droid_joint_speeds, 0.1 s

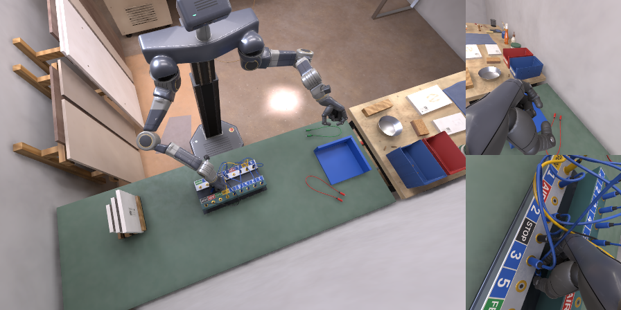R joints 36 68 -98 73 67 -58 -38, 550 -166 906, 14 -45 -88, 27 87 -40, 7, tips 15 31 125, 15 62 125, 6 44 74, -10 40 66, -21 39 60. L joints 76 80 -62 105 42 -79 108, 558 432 1277, 73 -23 -64, -30 -95 0, 14, tips 18 -27 106, 17 -68 108, 7 -43 74, -10 -40 66, -22 -39 59. Torso joints 692. Base. Camera 821 -166 2131, -32 13 -94, 35 94 1

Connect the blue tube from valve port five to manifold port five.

[0.00, 0.00, 0.00, 0.00, 0.00, 0.00, 0.00, 0.92, 0.000, 0.000, 0.000, 0.000, 0.000, 0.000, 0.000, 0.000, 0.000, 0.000, 0.000, 0.000, 0.000, 0.000, 0.000, 0.00, 0.00, 0.00, 0.00, 0.00, 0.00, 0.00, 0.85, 0.000, 0.000, 0.000, 0.000, 0.000, 0.000, 0.000, 0.000, 0.000, 0.000, 0.000, 0.000, 0.000, 0.000, 0.000, 0.000, 0.000, 0.000, 0.00]
